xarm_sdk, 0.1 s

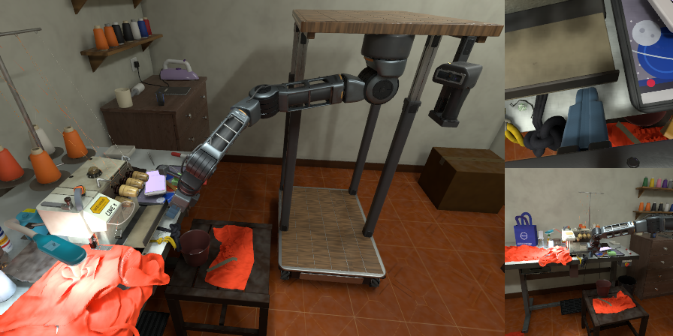R 685 -668 780, 0 -52 -86, -100 0 0, 0. Camera 1309 -358 1376, -84 -7 -54, -9 100 1
arm.set_servo_cartesian([685.0, -668.5, 779.7, -179.9, -31.2, -90.1])
arm.set_gripper_position(0)

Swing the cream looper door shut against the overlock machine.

arm.set_servo_cartesian([685.3, -673.3, 783.4, -180.0, -36.8, -90.1])
arm.set_gripper_position(4)
